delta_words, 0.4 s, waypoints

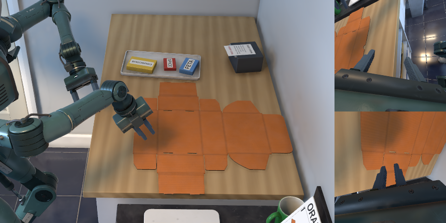R -34 1072 1188, 47 88 11, 80 -47 37, 20. L -246 1128 1397, 36 63 -69, -83 56 7, 76. Base. Camera 1187, 2 64 77, 100 -3 0

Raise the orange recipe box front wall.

R right 81 down 27 away 86 tipaway 5 cw 3 tipright 4 close 20 L left 2 down 7 near 1 tipnear 2 ccw 3 B500500500
